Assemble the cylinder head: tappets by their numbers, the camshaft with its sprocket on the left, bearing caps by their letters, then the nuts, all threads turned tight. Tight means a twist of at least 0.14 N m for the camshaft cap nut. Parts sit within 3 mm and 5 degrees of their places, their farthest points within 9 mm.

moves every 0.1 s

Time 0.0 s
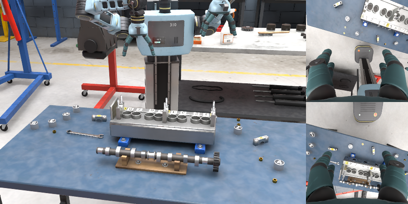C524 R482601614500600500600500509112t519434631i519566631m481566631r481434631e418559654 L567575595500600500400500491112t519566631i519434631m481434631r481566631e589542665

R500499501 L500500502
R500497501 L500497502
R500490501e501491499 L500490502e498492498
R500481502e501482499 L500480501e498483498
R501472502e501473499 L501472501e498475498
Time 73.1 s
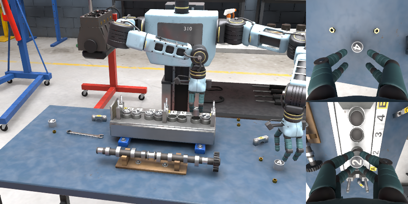C524 R542640546500600500518500598011t519486630i519514630m481510630r481489630e467569558 L617661497500600500492500600044t518530631i519470631m481470631r481530631e642582566

R500510502i502474486m502479489r502523488 L501518502
R500509502t499515493i502475486m502480489r502522488 L500519502
R499506502i502475486m502480489r502521488 L500518501
R499504502i502475487m502481490r502521489 L500516502
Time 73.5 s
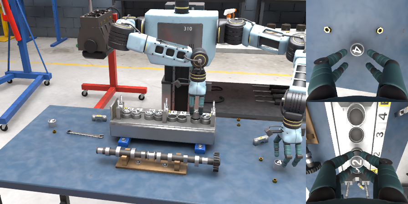C524 R542643546500600500518500598011t519486629i519514630m481510630r481489630e468570558 L617668497500600501492500600044t518530631i519470631m481470631r481530631e641584565

R499503501i502475487m502481490r502521489 L499512501
R499503501i502475486m502480489r502521488 L499508501
R499504501i502475487m502480490r502521489 L499504501
R499504501i502475487m502480490r502521489
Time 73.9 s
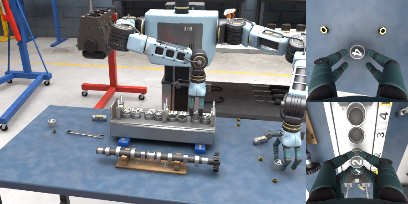C524 R542645546500600500518500598011t519486629i519514630m481510630r481489630e468571558 L617671497500600500492500600044t518530631i519470631m481470631r481530631e641585564

R499505501i502475486m502480489r502521488
R499506501i502475487m502480490r502521489
R499506501i502475487m502481490r502521489e502500500
R499505502i502475487m502480490r502521489
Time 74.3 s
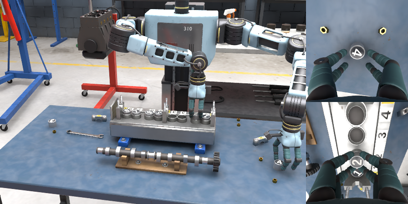C524 R542647546501600500518500598011t519486629i519514630m481510630r481489630e468572558 L617671497500600500492500600044t518530631i519470631m481470631r481530631e641585564

Ri502475487m502481490r502521489
R500502501i502475487m502481490r502521489
Ri502475487m502481490r502521489
Ri502475487m502481490r502521489
Ri502475486m502480490r502521489
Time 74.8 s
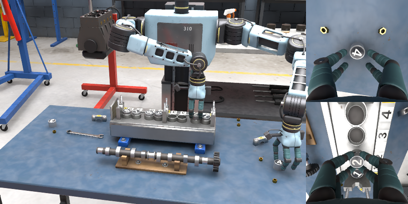C524 R542647546501600500518500598011t519486629i519514630m481510630r481489630e469571558 L617671497500600500492500600044t518530631i519470631m481470631r481530631e641585564

Ri502475486m502480490r502521489
Rt499510496i502483492m502487494r502514493 L500500501t500492500i500508500m500508500r500492500
R500501501t500502499i500496499m500497499r500503499 Lt500498500i500503499m500503500r500497500
Rt500498500i500502500m500502500r500498500 Li500501500m500501500r500500501
Rt500497500i500503500m500503500r500497500 L499500501t500495500i500505500m500504500r500496500
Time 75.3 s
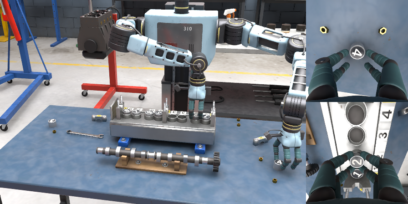C524 R542648546501600500518500598016t519484630i519516630m481512630r481488630e469571558 L617671497500600500492500600038t518528631i519473631m481473631r481527631e641585564

Rt500494500i500506500m500509500r500491500 Lt500495500i500504500
Rt499491501i500508500m500513501r500488501 Li500505500r500495500
R499500501t499490501i500508500m500514501r500487501 Lt500501500i500499500m500504500r500495500
Rt499496501i500504501m500507501r500493501 Lt500498500i500503500m500502500r500498500
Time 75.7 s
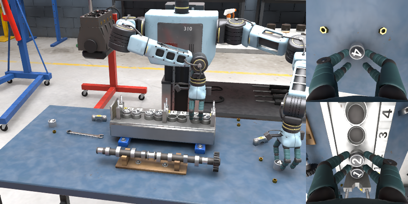C524 R542648546501600500518500598033t519475631i519524631m481524631r481476631e469572558 L617671497500600500492500600033t518524631i519475631m481478631r481522631e641585564

Rm500502500r500498500 Lt500493498i500510497m500508498r500492498
R499498501t500502500m500499500 Lt500488497i500517495m500514496r500487496
R499495502r500501500 L500496501t500488496i500519493m500515494r500485494
R499489502 L500492502t500487496i500520493m500512495r500488495
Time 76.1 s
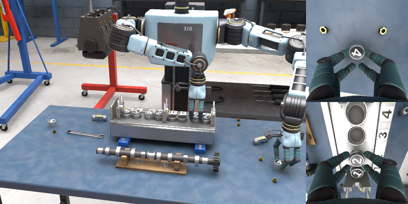C524 R542647546501600500518500598033t518476631i519524631m481524631r481476631e469571558 L617671497500600500492500600029t518522631i519477631m481491627r481510627e641585564

R498481502 L499485502m500507497
R496473502 L496479503m500503499r500497499
R491465503500501500500 L493472505m500502500
R484462504500502500500 L488467507
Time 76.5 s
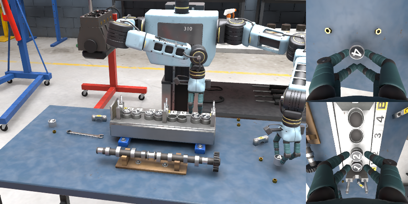C524 R541639547501600500519500598032t518476631i519524631m481524631r481476631e467568559 L616664498500600500492500600029t518522631i519477631m481493626r481507626e642584565

R473462506500503500500 L482462511500501500500
R462467509501504500500e464481509 L475459515500502500500
R450472512501505500500e452482514 L467456519500503500500
R440479514501506500500e444486519 L460456522500504500500
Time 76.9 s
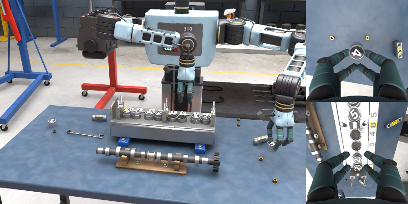C524 R529628549501600500523500597032t518476631i519524631m481524631r481476631e456562561 L609652502501600500494500600029t518522631i519477631m481494626r481507626e644581568

R432486516500506501500e437492525 L454457526500504500500
R428492517500506501500e435496531 L450458528500504500500e498489496
R425497517501507501500e434501538 L448460530501504500500e495489492
R424499517501507501500e433504546 L446461531501504500500e493489487
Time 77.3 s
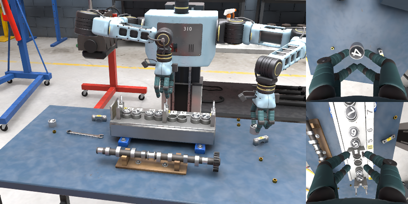C524 R507626554501600499530500596032t518476631i519524631m481524631r481476631e435560570 L593639510501600499499501600029t518522631i519477631m481494626r481507626e644577568

R424500518501507501500e437507553 L445462531501504500500e490489483
R424500518501507501500e440510560 L444464532501504500500
R424500518501507501500e446513566 L443467532501504500500
R424501518501507501500e452516572 L442472533501504500500
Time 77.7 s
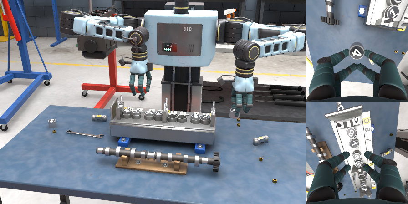C524 R483625559501600500537500593032t518476631i519524631m481524631r481476631e415563588 L576628520501600499503501600029t518522631i519477631m481494626r481507626e641574563

R424501518500507501500 L441477534501505501500
R424501518500507501500 L439482535500505501500
R425502518500507501500 L438488536501505501500
R425505518501506501500 L437493536501505500500
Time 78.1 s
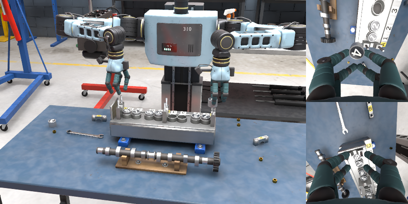C524 R460626564501600499544500590032t518476631i519524631m481524631r481476631e404570614 L557623530501600499508501600029t518522631i519477631m481494626r481507626e631571554

R426510518501507501500 L438497536501505500500
R427515517501507501500 L439499534500505501500
R428520517501507501500 L442500533500504501500e448495474
R429524517501506502500e509518552 L447502531500504501500e449495479
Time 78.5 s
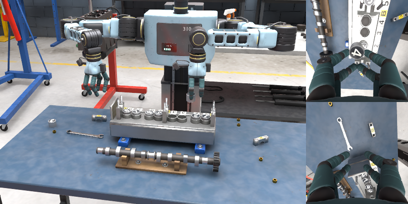C524 R437630569502600500550499587032t518476631i519524631m481524631r481476631e403578636 L538622541501600499513501599029t518522631i519477631m481494626r481507626e616569544

R429526517500506502500e510516545 L454505528501504501500e453496483
R430528517500506502500e511515537 L461509523
R430528517500507501500 L470511518501503501500
R431529517500507501500 L478513513
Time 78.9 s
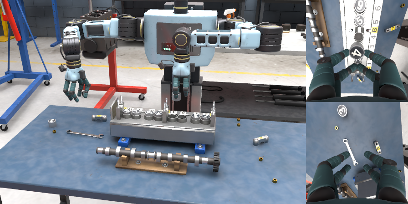C524 R417638573502600500555499584032t518476631i519524631m481524631r481476631e406583649 L526624547502600500516500599029t518522631i519477631m481494626r481507626e602569539

R431528517500506501500 L486513509500502501500
R433529516500506502500 L492513506
R438529515501506502500 L497512504
R445529514501506502500e499501497 L500510502
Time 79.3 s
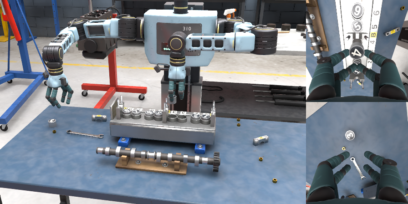C524 R394648578502600500561499579032t518476631i519524631m481524631r481476631e408583653 L522629550501600500518500598029t518522631i519477631m481494626r481507626e598570538

R456529511500505502500 L501508501
R467528509 L501506501
R479525506500502501500 L501504501
R487521505500502501500 L501503501
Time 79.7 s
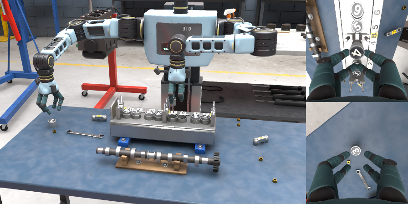C524 R384657580501600500564499577032t518476631i519524631m481524631r481476631e407583651 L522631550501600500518500598029t518522631i519477631m481494626r481507626e598572538

R494515503 L501503501
R498510502 L502503501
L502502501
hold
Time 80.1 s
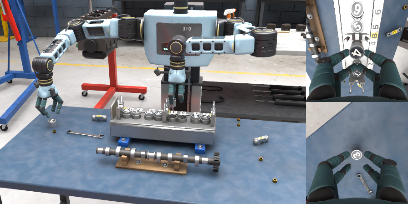C524 R383660581501600500565499576032t518476631i519524631m481524631r481476631e407583650 L522632550501600500518500598029t518522631i519477631m481494626r481507626e598572538

L501501501
hold
L501500501
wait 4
R502499501 L502500500
R503499500 L503500500
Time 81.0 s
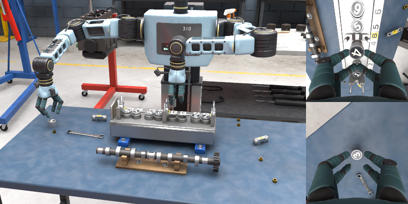C524 R383660581501600500565500576032t518476631i519524631m481524631r481476631e407583650 L522633550501600500518500598029t518522631i519477631m481494626r481507626e598572538

hold
hold
hold
hold
L501499501
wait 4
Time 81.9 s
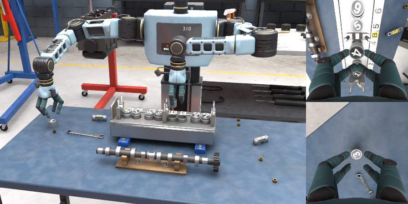C524 R383660580501600500565500576032t518476631i519524631m481524631r481476631e407583650 L523633549501600500518500598029t518522631i519477631m481494626r481507626e598572538

R501505501 L501506501t501486496i500523492m500505498r500495498
R501511501 L502513502t501484495i500525491m500506497r500493497
R501517501 L502519502m500506497
R501519501 L502520501t500485495
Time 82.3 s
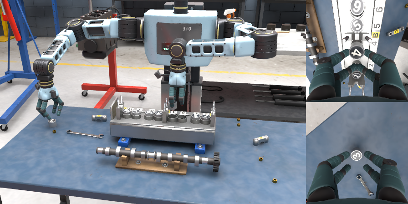C524 R383662581501600500565500576032t518476631i519524631m481524631r481476631e406583649 L523635550501600500518500598029t519522631i519477631m481494626r481506626e598574538

R500518501 L501520501i500524491m500505498r500495498
R501516501 L501518501t500486496i500523492m500504499r500496499
R501512500 L501514501t500487496i500522492m500503499r500497499
R501509501 L501510501
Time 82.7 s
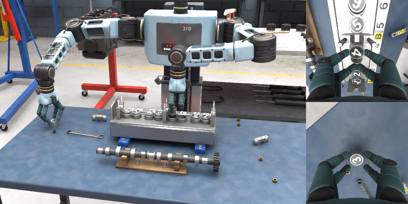C524 R383668580501600500565499576032t518476631i519524631m481524631r481476631e405582647 L523641550501600500518500598029t519522631i519477631m481494626r481507626e598577538

R501505501 L501506501i500521493m500502499r500498499
L501505501t500488496i500520493m500501499
L502504501t500489497i500519494r500499500
L502503501
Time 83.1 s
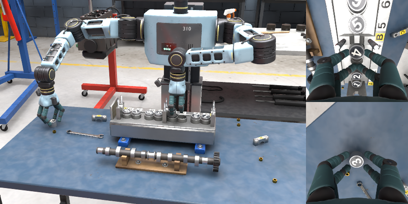C524 R383670580501600500565500576032t518476631i519524631m481524631r481476631e405582646 L523644550501600500518500598029t519522631i519477631m481493627r481507626e597578538

L502503501
L501504501
L501506501
L501507501
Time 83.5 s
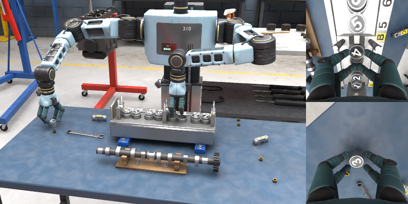C524 R383670580501600500565500576032t518476631i519524631m481524631r481476631e405582646 L523645550501600500518500598029t519522631i519477631m481493626r481507627e597578538

L501507501i501519494m500501500r500499499
L501507500i501519494
Li501519494
Li501519494
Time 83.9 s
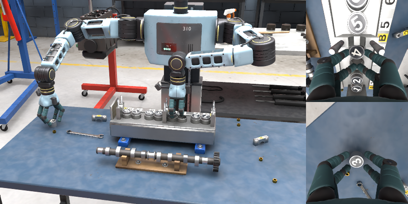C524 R383670580501600500565500576032t518476631i519524631m481524631r481476631e405582646 L523648550501600500518500598029t519522631i519477631m481493627r481507627e597580538

L501501501
hold
L501500501
hold
Rt500505500i500494499m500495500r500505500 L501500501t500491498i501515496
Rt500510500m500490500r500510500 Lt500497500i500505499m500501500r500499500
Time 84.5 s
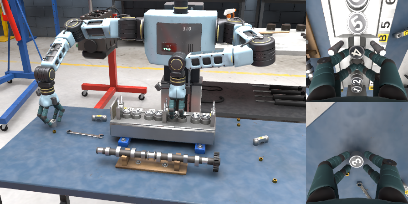C524 R383670580501600500565500576028t518478631i519522631m481522631r481478631e405582646 L523648550501600500518500598029t519522631i519477631m481493627r481507627e597580538

R501500500t500507500 L501501501t500501500i500499500m500499500r500501500
Rt500505500i500495500m500496500r500504500 Lt500503500i500497500m500497500r500503500
Rt500503500m500497500r500503500 Lt500505500i500495500m500494501r500505501
R501500501t500499500i500496500m500501500 Lt500509500i500491500m500483503r500516503
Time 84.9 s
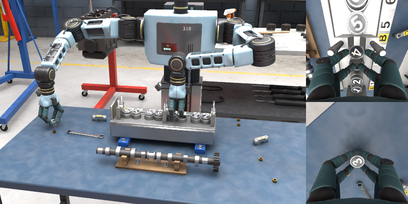C524 R383670580501600500565500576017t518485631i519517631m481516631r481484631e405582646 L523648550501600500518500598037t519526631i519473631m481489627r481511627e597580538

Rt500502499i500498499m500496499r500503499 Lt500510500i500491500m500482504r500517504
Rt500506497i500491496m500489496r500510496 Lt500504500i500495500m500484503r500516503
Rt500511496i500486494m500483493r500516493 Lt500499500i500501500m500485503r500515503
Ri500487495m500486494r500514494 L501500501t500502500i500498500m500478503r500523503
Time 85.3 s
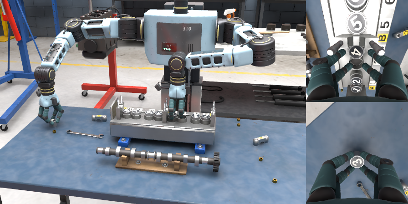C524 R383671581501600500565500576012t519487630i519515630m481513630r481487630e405582646 L523648550501600500518500598048t519532631i519467631m481481629r481524630e597580538

R501498501t500506498i500491497m500490496r500509496 L501496500m500475502r500520502
R501497500r500508497 L501490499m500473502r500509501
R501495500 L501479499m500480501r500501500
R501492500 L501468500m500499500
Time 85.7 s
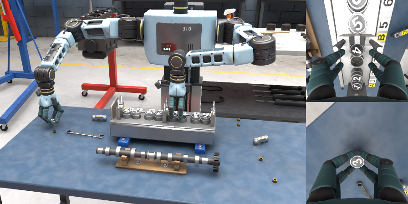C524 R383670580501600500565499576012t519487630i519515630m481513630r481487630e405582646 L523644549501600500518500598053t519535631i519465631m481457631r481537631e598579538

R503487501 L501459501500497500500m500506500
R504481501500499500500 L501456499500493500500m500508500
R508475499 L500459495500487500500r500499500
R514469498500498500500t499506498i500489496m500489496r500511496 L500466491500480500500
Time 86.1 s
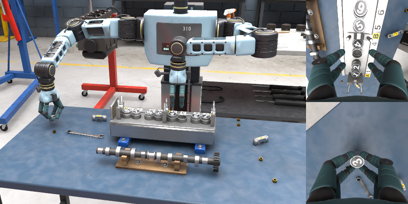C524 R384664580501600500564500577012t519487630i519515630m481513630r481487630e406582648 L523631549501600500509500600054t519535631i519465631m481464631r481536631e598573538

R522465496500497500500t499508497i500487495m500487494r500512495 L499476486500470500500e499485501
R531461494500496500500t499509496i500486494m500485493r500514494 L498484481500462500500
R540461492500495500500 L498492476500454500500
R549461491500495500500m500486494 L497497472500449500500
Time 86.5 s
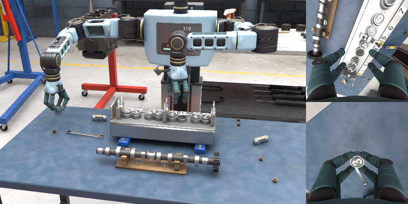C524 R392654578500600500561500579011t519487630i519514630m481513630r481488630e407582652 L522626544501600500475500597054t519535631i519465631m481464631r481536631e598569539

R556462489500495500500 L497501468500446500500
R561463488500494500500 L496505467499444500500
R564463487500494499500 L496509466499443500500
R566464487500493499500e493497481 L496512466499442500500
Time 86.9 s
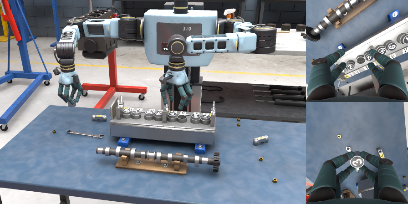C524 R412641574500600499556501583011t519487630i519514630m481513630r481488630e407581651 L520628532501600501420500560054t519535631i519465631m481465631r481536631e597570538

R567464487500493499500e492498473 L496515466499442500500
R568465487500493499500 L496516466499442500500
R568466487501493499500 L496517466499443500500
R569468487501493499500 L497517466499443500500
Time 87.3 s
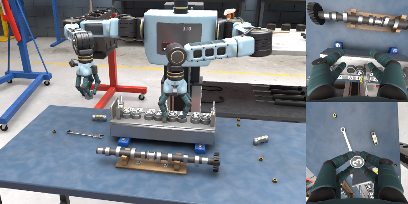C524 R430632570500600499551501586011t519487630i519514630m481513630r481488630e404579642 L519632522501600501400501509054t519535631i519465631m481465631r481536631e593572538

R570472487501493499500 L497518467499442500500
R571476487500493499500 L496518467499442501500
R573481486500493499500 L496518467499443501500
R574486486500493499500 L496517468499444500500
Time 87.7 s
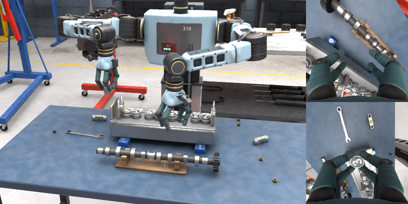C524 R454623565499600500543500590011t519487630i519514630m481513630r481488630e402573623 L517639510500600501419501442054t519535631i519465631m481465631r481536631e589575537

R575491486500493499500e518474423 L497517470499447500500
R576495486500493499500e527475422 L497517473499450500500
R577498486500493499500e535477423 L498517478499457500500e484507502
R577499486500493499500e542481426 L499517484499464501500
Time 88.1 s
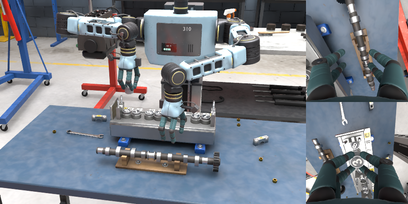C524 R474621560499600500537500593011t519487629i519514630m481513630r481488630e409565599 L516644502500600501455501411054t519535631i519465631m481465631r481536631e583578537

R578500486500493498500e550484430 L499515489499473501500
R578500486500493498500e556487436 L500513494499480501500
R577500486500492498500 L500509497500487500500
R574500486500493499500 L501507500500492500500
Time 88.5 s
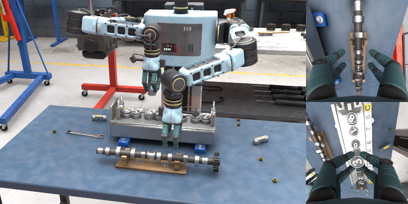C524 R500622555500600501528500596011t519487629i519514630m481513630r481488630e425560578 L515649499499600501481501402054t519535631i519465631m481465631r481536631e581579538

R570501487499493499500
R564504489499494499500
R555510491499494499500e551504474
R546516492500495499500e541505481
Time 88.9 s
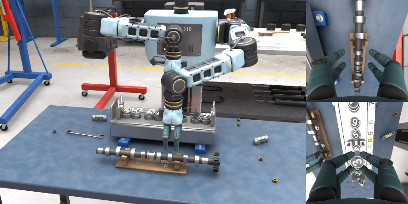C524 R520623551499600500522500598011t519487629i519514630m481513630r481488630e444560566 L516649499499600501483501401054t519535631i519465631m481465631r481536631e581580538

R534523494500496499500
R525527496500497499500
R516529498
R509528499
